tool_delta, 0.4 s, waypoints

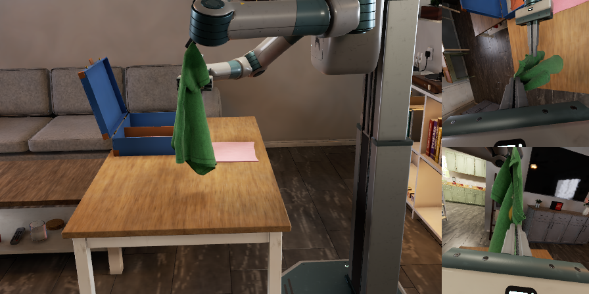R -122 357 1643, -12 9 -99, -99 -2 12, 5. L -102 181 1574, -57 82 8, 82 57 2, 3. Base. Camera 701, -1 32 95, 100 2 0

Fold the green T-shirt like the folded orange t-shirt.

R499499502501499500499 L500499498500500500497 B500500500
